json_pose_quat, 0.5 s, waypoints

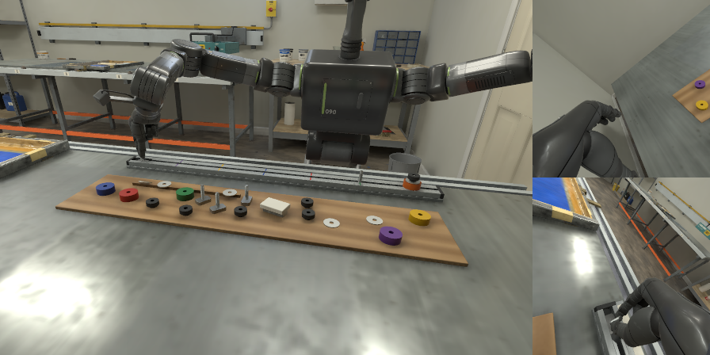R 471 -548 35, 1 -5 -100, -72 -70 3, 0, tips 16 37 124, 16 55 126, 7 45 63, -10 43 56, -22 42 51. L 504 382 333, 0 0 -100, -100 0 0, 96, tips 15 12 123, 21 -106 124, 4 -106 125, -13 -107 122, -28 -104 102. Base. Camera 1186 -51 337, -89 -17 -42, -20 98 2
{"right": {"position": [0.471, -0.548, 0.035], "rotation": [0.022, 0.921, -0.390, 0.016], "gripper": 0.000, "thumb": [0.016, 0.037, 0.124], "index": [0.016, 0.055, 0.126], "middle": [0.007, 0.045, 0.063], "ring": [-0.010, 0.043, 0.056], "little": [-0.022, 0.042, 0.051]}, "left": {"position": [0.504, 0.382, 0.333], "rotation": [0.002, 0.707, -0.707, 0.001], "gripper": 0.096, "thumb": [0.015, 0.012, 0.123], "index": [0.021, -0.106, 0.124], "middle": [0.004, -0.106, 0.125], "ring": [-0.013, -0.107, 0.122], "little": [-0.028, -0.104, 0.102]}, "base": [0.000, 0.000, 0.000]}

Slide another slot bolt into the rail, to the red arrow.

{"right": {"position": [0.471, -0.360, 0.035], "rotation": [0.014, 0.921, -0.389, 0.013], "thumb": [0.017, 0.047, 0.121], "index": [0.018, 0.046, 0.122], "ring": [-0.010, 0.043, 0.055], "little": [-0.021, 0.041, 0.051]}}
